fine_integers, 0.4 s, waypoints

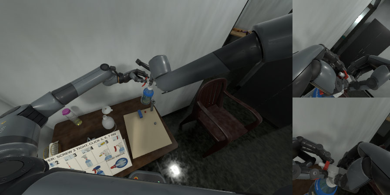R 581 18 429, 14 30 -94, 90 -44 -1, 12, tips 16 32 123, 25 60 125, 6 62 124, -13 54 121. L 594 57 437, -30 -93 -20, -95 31 -1, 12, tips 16 -31 123, 25 -60 124, 6 -59 124, -13 -42 57. Base. Head 6 49. Camera 129 8 804, 66 7 -75, 10 -100 0
58142,1757,42925,-24814,-15505,-4164,1175,1585,3244,12330,2464,5964,12457,560,6173,12429,-1316,5366,12091,59446,5694,43712,10861,-15124,9056,1174,1619,-3142,12295,2471,-6027,12438,560,-5904,12423,-1344,-4170,5739,0,0,0,996,8486

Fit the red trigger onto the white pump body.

58109,2236,43197,-24708,-15575,-4248,18,2123,6121,11144,2365,4181,11684,560,5099,12000,-1323,5248,12041,58942,4485,43444,10795,-15113,9010,30,1986,-5966,11137,2379,-4522,11849,560,-4435,11734,-1344,-4270,5639,-1,3,3,1009,8477
